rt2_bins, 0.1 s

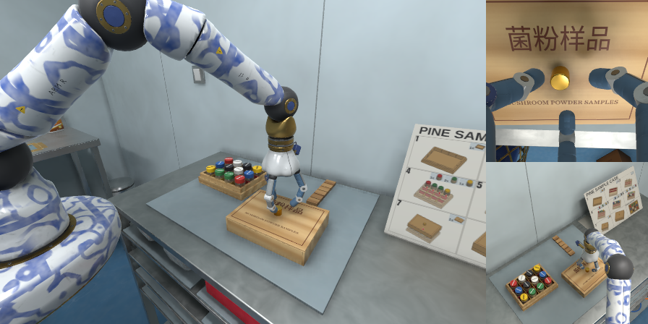R 515 -305 947, 1 -1 -100, -43 -90 0, 49, tips 0 -33 147, 28 16 147, -28 16 146. Base. Camera 73 -574 1282, 69 61 -39, 65 -76 -5

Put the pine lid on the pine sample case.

0 129 131 123 128 128 128 179 128 132 128 123 125 128 131 126 128 128 128 128
